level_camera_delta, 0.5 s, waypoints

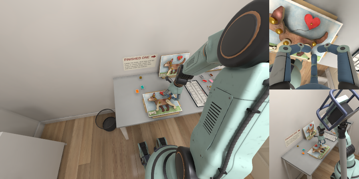R 272 598 363, 0 100 0, 100 0 1, 20, tips 0 -18 132, 16 9 132, -16 9 133. Base. Camera 665, 0 81 58, 100 0 0

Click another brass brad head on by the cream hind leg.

R500487501500500500501t500500500i499499500m500500500 B500500500
